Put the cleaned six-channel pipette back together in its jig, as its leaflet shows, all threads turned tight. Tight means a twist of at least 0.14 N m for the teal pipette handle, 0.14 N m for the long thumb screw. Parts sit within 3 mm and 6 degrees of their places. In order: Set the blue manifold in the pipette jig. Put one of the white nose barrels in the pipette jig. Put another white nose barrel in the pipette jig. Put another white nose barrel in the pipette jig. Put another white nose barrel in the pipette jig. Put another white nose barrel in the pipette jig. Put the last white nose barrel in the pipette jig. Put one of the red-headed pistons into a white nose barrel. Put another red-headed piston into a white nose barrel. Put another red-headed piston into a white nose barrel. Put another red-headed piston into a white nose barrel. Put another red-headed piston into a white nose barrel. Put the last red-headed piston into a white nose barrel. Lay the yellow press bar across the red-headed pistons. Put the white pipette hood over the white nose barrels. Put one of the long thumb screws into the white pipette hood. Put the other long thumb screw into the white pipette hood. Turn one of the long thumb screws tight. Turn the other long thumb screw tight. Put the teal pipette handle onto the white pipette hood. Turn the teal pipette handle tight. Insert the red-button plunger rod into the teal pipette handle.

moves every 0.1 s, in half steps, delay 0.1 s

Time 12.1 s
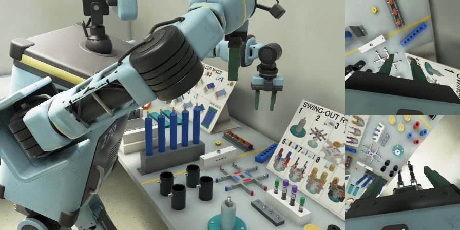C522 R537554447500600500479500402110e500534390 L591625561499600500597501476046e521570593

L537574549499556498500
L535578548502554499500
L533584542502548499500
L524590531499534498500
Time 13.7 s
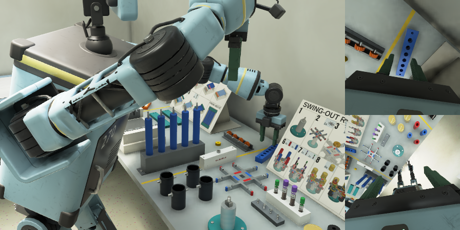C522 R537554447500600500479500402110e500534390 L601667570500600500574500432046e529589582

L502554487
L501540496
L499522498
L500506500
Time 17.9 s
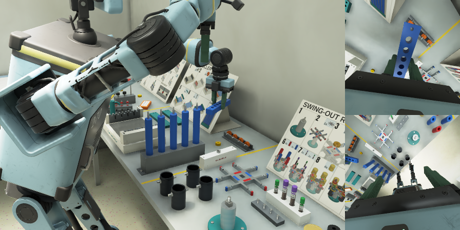C522 R520554496500600500494500400110e492534434 L545633599500600500583500444032e480572641

B469536527
B469537526
B469536525
B470534525
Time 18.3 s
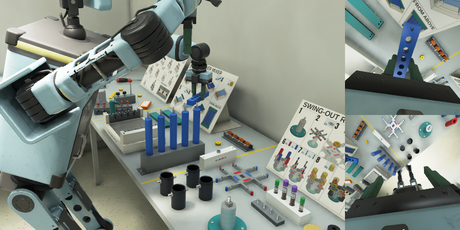C522 R508554521500600500502500400110e485534457 L525633626500600500587500450032e456572663

B472532524
B474531522
B477528520
B480525518
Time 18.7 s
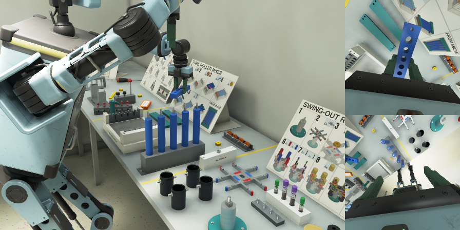C522 R496554542500600500509500400110e478534476 L505633648500600500590500457032e435572679

B482521515
B485518512
B488514510
B492510507
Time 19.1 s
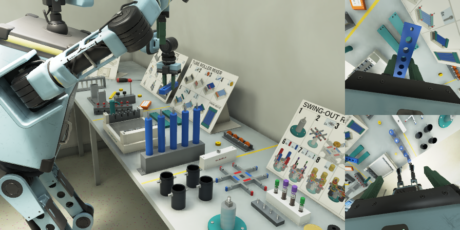C522 R489554554500600500513500401110e473534487 L493632660500600500592500460032e422572688

B495505504
B498502502
B499503502
B499506503
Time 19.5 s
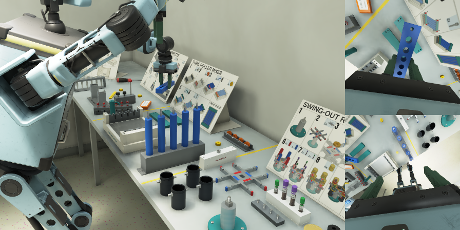C522 R487554556500600500514500401110e472534490 L491632662500600500592500461032e419572690

B497510506
B495514508
B493518510
B492521512
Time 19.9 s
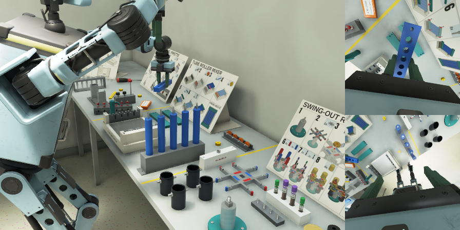C522 R485554564500600500516500401110e470534497 L486633670500600500593500463032e413572697

B492524514
B491527515
B490529516
B489531518
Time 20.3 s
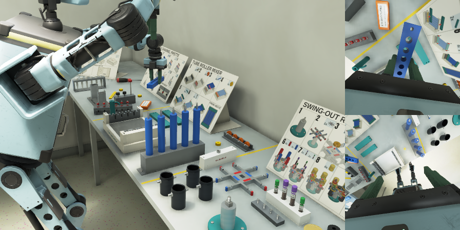C522 R478554579500600500521500402110e467534512 L475633686500600500595500467032e401572709

B488533519
B487535520
B487536521
B487537522
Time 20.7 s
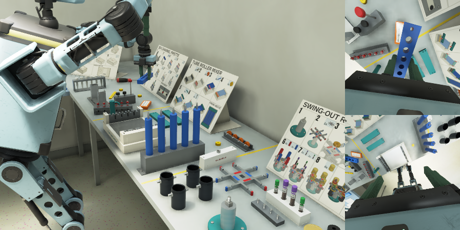C522 R469554600500600500527500404110e462534532 L459633705500600500596500473032e384572724

B487538522
B486538522
B486538522
B486538521
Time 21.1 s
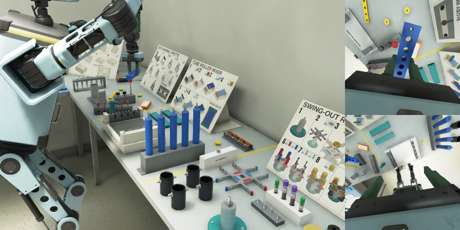C522 R457554621500600500533500406110e454534553 L440633726500600500598500480032e364572740

B487537521
B488535520
B488533519
B488532518
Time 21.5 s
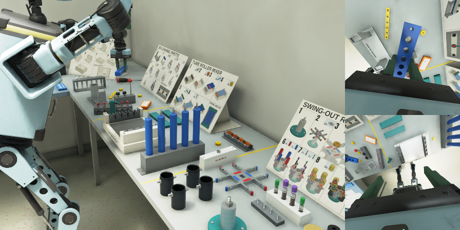C522 R445554641500600500539500408110e446534572 L421633744500600500599500486032e344572753

B489530518
B491527516
B492524514
B493521512
